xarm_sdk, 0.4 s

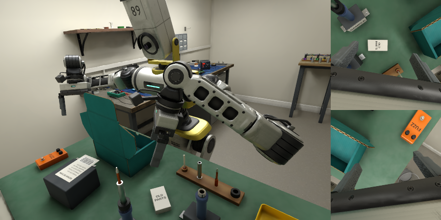R 349 -227 181, 25 24 -94, 71 -71 1, 110. L 349 226 180, 24 -25 -94, -71 -71 0, 110. Base. Camera 635 534 467, -68 -62 -39, -65 76 -6
right.set_servo_cartesian([349.2, -226.5, 180.8, 179.6, -20.0, 45.0])
right.set_gripper_position(850)
left.set_servo_cartesian([348.9, 225.5, 179.6, 179.8, -20.1, -45.1])
left.set_gripper_position(850)
base.move(0.0, 0.0, 0.0)

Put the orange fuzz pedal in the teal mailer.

right.set_servo_cartesian([365.7, -253.3, 162.8, 179.7, -19.4, 35.4])
right.set_gripper_position(625)
left.set_servo_cartesian([351.3, 228.8, 160.8, 179.6, -19.6, -42.9])
base.move(0.2, 0.0, 0.0)
